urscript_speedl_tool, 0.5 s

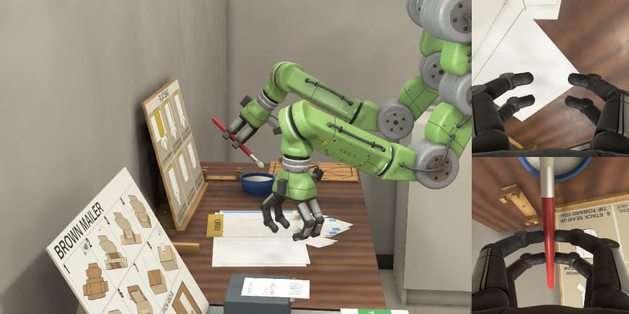R -12 483 2158, -60 77 24, -35 1 -94, 8, tips 18 -13 130, 18 11 130, -18 11 130, -18 -13 130. L 118 566 1606, -5 100 5, 71 7 -70, 44, tips 18 30 131, 18 -30 130, -18 -30 131, -18 30 130. Base. Camera 617, 0 24 97, 100 0 0

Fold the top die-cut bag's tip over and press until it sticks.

speedl(in_tool([0.050, 0.019, 0.035, 0.03, -0.13, 0.05]), a=5) # right
rq_move(255) # right
set_thumb([0.000, 0.000, 0.000]) # right
set_index([0.000, 0.000, 0.000]) # right
set_middle([0.000, 0.000, 0.000]) # right
set_ring([0.000, 0.000, 0.000]) # right
speedl(in_tool([0.000, 0.000, 0.000, 0.00, 0.00, 0.00]), a=5) # left
rq_move(165) # left
set_thumb([0.000, 0.000, 0.000]) # left
set_index([0.000, 0.000, 0.000]) # left
set_middle([0.000, 0.000, 0.000]) # left
set_ring([0.000, 0.000, 0.000]) # left
set_base([0.000, 0.000, 0.000])
